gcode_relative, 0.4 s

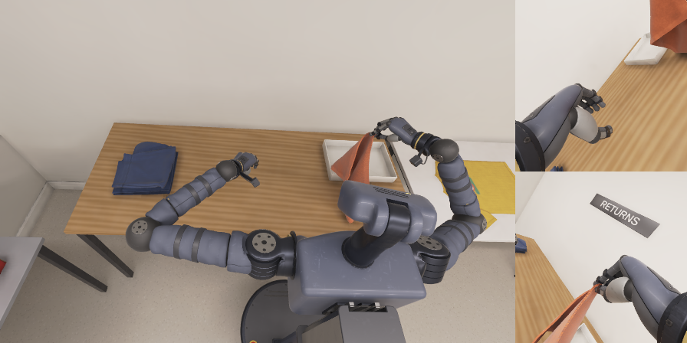R 505 -182 492, 47 38 -79, 62 50 61, 0, tips 14 45 124, 22 53 127, 3 45 123, -13 47 121, -28 49 109. L 474 258 278, 22 -13 -97, -85 47 -26, 39, tips 15 -20 125, 21 -74 126, 4 -74 126, -12 -75 122, -27 -77 109. Base. Camera -177 284 1152, 60 -5 -80, 1 -100 7

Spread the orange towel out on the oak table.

T1 G91 G1 X-0.3 Y0.2 Z37.8
T2 G91 G1 X0.2 Y0.0 Z37.2 A0.0 B0.0 C0.0 S39.3
